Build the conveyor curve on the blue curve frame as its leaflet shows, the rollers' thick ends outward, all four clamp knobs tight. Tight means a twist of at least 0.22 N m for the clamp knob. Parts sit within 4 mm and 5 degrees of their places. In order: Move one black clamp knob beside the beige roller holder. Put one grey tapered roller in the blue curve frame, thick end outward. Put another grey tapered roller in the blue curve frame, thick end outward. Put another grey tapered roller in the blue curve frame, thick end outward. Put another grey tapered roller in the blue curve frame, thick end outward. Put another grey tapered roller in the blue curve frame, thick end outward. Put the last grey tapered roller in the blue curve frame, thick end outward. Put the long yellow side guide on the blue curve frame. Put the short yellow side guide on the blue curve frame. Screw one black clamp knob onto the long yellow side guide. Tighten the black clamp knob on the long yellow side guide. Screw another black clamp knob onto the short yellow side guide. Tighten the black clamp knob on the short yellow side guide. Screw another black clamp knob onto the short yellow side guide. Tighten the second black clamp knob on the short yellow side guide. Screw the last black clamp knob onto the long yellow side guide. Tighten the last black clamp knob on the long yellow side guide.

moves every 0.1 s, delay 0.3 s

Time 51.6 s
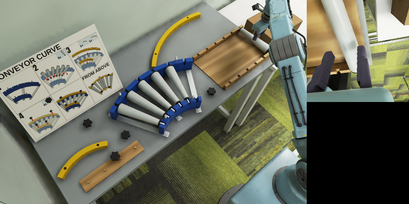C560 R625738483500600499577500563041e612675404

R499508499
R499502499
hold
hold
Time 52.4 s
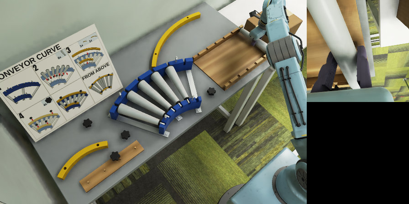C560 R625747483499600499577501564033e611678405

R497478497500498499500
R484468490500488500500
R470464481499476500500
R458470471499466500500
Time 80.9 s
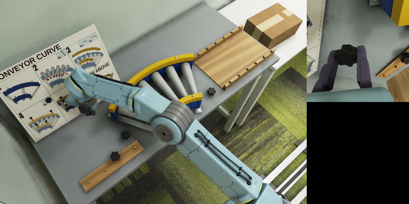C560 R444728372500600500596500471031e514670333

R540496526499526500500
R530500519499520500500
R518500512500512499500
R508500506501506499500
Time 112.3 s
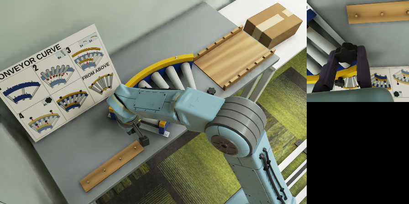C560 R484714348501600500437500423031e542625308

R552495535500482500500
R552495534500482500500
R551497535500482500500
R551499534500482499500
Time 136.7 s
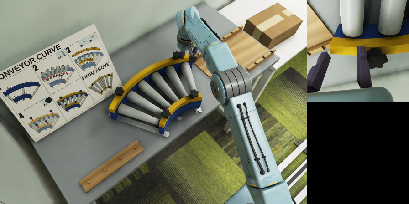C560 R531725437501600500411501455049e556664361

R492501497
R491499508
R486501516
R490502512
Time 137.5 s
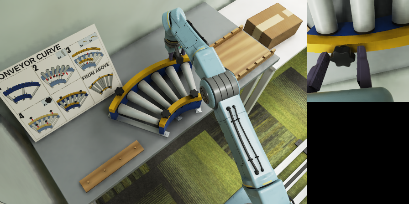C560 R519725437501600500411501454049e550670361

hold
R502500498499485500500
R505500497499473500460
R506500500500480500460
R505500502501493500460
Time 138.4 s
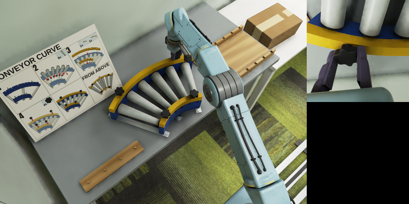C560 R521725436501600500427500432033e552668361

R498500506500546500500
R499500506500545500500
R499500504500529500500
R500500501500511500500
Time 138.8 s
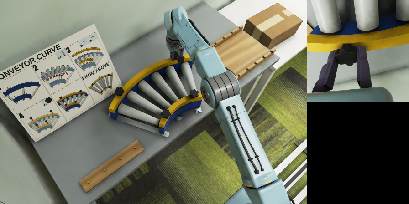C560 R520725437501600499410500457031e550671362

hold
hold
R500500500500502500513
hold
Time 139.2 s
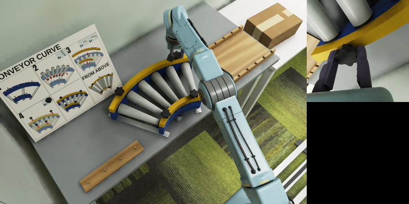C560 R520725439501600499400501496031e549676363

hold
hold
R500498500
R498490500
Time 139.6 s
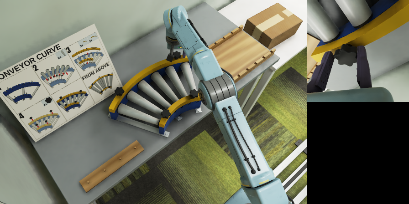C560 R520725439501600499400500497041e549676363

R498479499500500500527
R501464495
R506454492
R510463489
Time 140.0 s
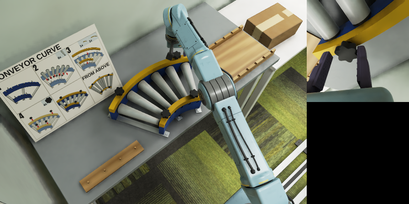C560 R519722439501600499400501498045e549677364

R510480488
R510488487
R510489488
R510489488
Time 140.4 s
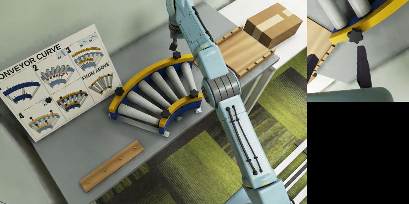C560 R522706436501600499400501498072e551670362

R510488487
R512489486
R513490486
R508493491
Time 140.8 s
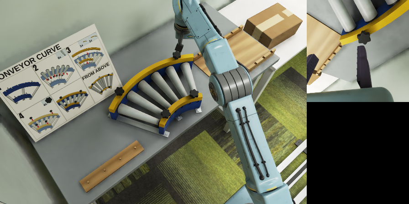C560 R526702431500600499400500498072e553655354

R502498497
hold
hold
hold
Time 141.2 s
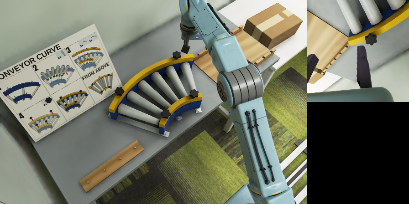C560 R531698425500600499400500498072e556646348

hold
hold
hold
hold
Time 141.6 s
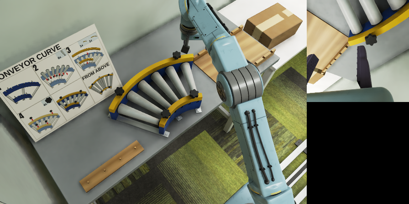C560 R531698425501600499400501498072e556646348

hold
hold
hold
hold
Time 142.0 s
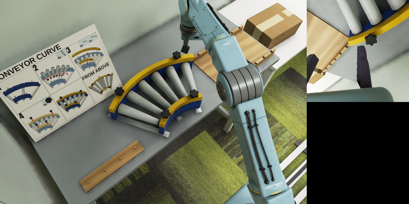C560 R531698425501600499400501498072e556646348

hold
hold
hold
hold
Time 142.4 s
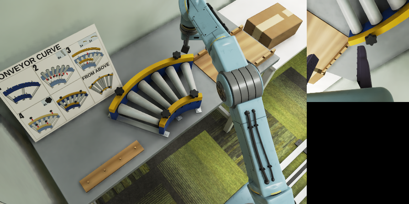C560 R531698425501600499400501498072e556646348

done
